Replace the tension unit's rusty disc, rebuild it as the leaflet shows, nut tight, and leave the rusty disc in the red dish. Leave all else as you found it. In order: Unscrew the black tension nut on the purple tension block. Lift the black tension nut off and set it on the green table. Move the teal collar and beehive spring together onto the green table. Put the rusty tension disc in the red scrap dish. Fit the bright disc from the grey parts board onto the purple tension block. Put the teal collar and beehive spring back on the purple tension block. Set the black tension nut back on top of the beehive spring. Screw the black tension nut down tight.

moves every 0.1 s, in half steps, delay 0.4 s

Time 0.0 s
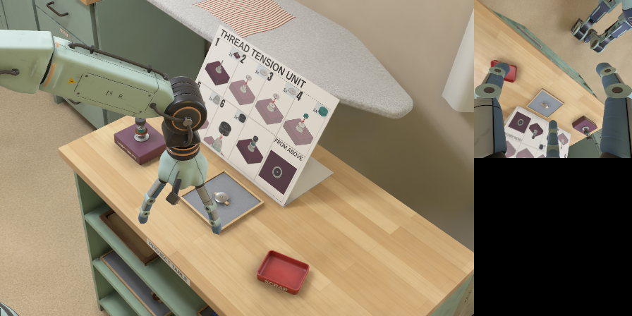C542 R488727462499600500421499561142t500418647i571541647m429541647e411631442

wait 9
R499500502t500501500i499500500m501500500
R496502514499506498500t500512500i490494500m510494500
R490504530499512498500
R478506556500520500500t500511500i491495500m509495500
R468510578500528500500t500507499i491495499m509495499
R463512591502534499500t500506500i491495500m509495500
R461512598502538499500t500505500i491495500m509495500
R461512600502538499500t500506500i490494500m510494500
R461512600502538501500t500507500i490494500m510494500
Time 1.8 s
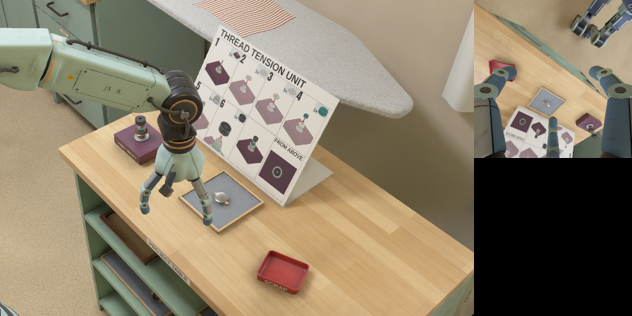C542 R485728469500600500427500568124t500430647i561535647m439535647e410631442

R461514600502538501500t500508500i496498500m504498500
R460514602502538501500t500508500i496498500m504498500
R461512600502538501500t500508500
R463512598502538499500t500499500i494496499m506497499
R461514600502538499500t500511499i479488496m521488496
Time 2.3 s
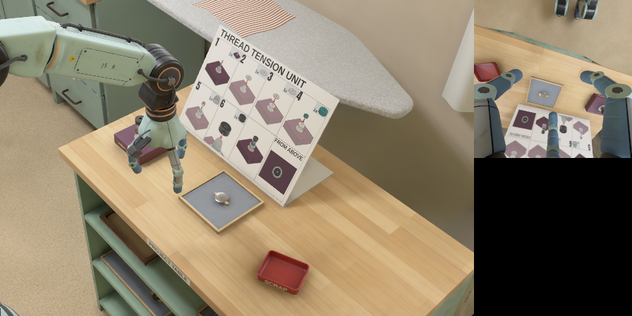C542 R475731495500600499454501589097t500439647i547527647m453527647e411633448

R460514601502538501500t500499500i499499500m501499500
R461512598502536501500t500516498i487493498m513492498
R462512596502538501500t500499500i511506501m489506501
R461514598502538501500t500499500
R463514598502538499500i510506501m490506501
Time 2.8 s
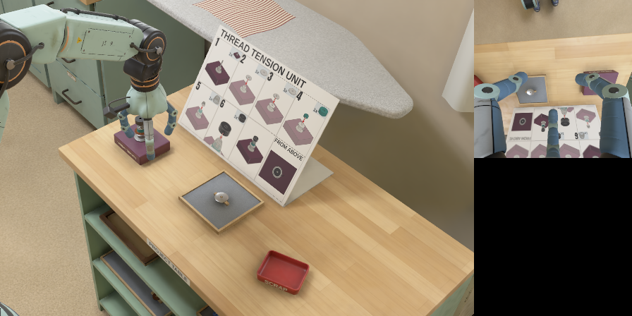C542 R464735523501600499489501599079t500447647i539522646m461523646e415638460

R467518596502538499500
R475526590502538499500
R492538577502536501500
R507548562502534501500
R515542539502526499500
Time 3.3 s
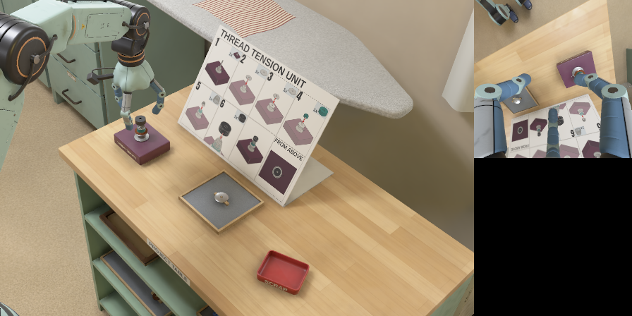C542 R453738549500600499524501597080t500452646i541524646m459524646e417648476

R515532523502516499500
R508514508502508499500
R502504501
hold
R500500500
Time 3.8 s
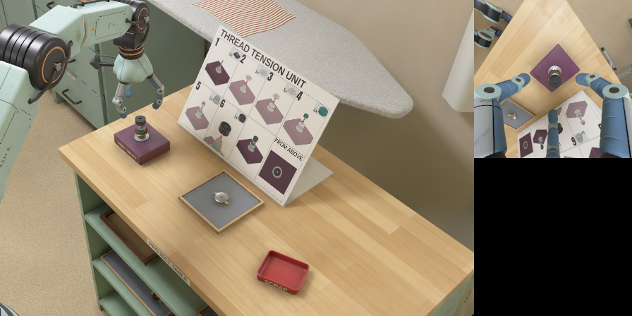C542 R451748569500600499553501584082t500451647i542525646m458525646e419663492

hold
hold
R500500500500532500500t500510495i490494492m510494492
R500502500500562500500t500512492
R501510498500552500500t500512491i489494490m511494490
R501516498500534500500t500513490i490494491m510494491
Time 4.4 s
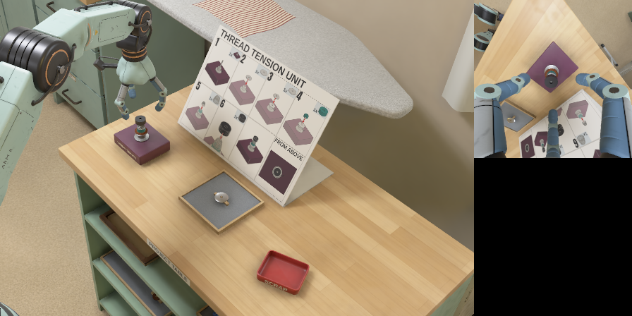C542 R453750570500600500556500583082t500451647i542525646m458525646e420665493

R501522498502526499500t500508497i497498500m503498500
R501528498502528499500t500498502i497498497m503498497
R501530498501530502500t500501500i498498498m502499498
R499530498501532502500t500503496i498499496m502499496
R500530500500532500500t500502495i498499498m502499498
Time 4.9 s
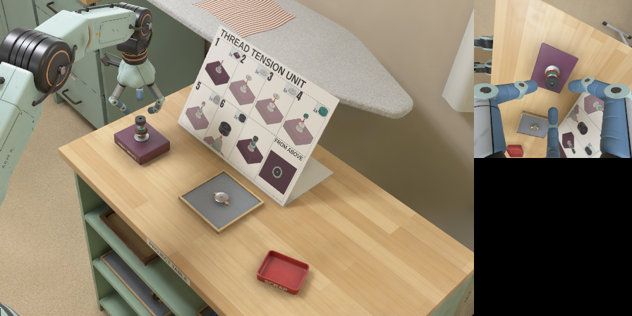C542 R453753569500600500584500555049t500468635i528516635m472516635e420665493

R499530498500530500500t500502497
R500526500500526500500
R500520500500520500500t500502500i499499500m501499500
R500512500500512500500t500499500i496498498m504498498
Rt500501500i499500500m501500500
